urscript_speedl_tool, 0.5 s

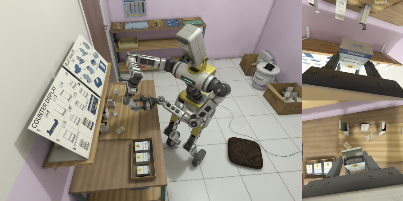R -205 822 885, -43 90 -8, -18 0 98, 62. L -171 891 892, -98 -1 -18, 18 1 -98, 67. Base. Camera 1104, -3 69 72, 100 4 0

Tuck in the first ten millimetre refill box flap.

speedl(in_tool([0.079, 0.000, 0.021, 0.01, -0.83, 0.02]), a=5) # right
rq_move(209) # right
speedl(in_tool([0.000, 0.000, 0.000, 0.00, 0.00, 0.00]), a=5) # left
rq_move(106) # left
set_base([0.000, 0.000, 0.000])
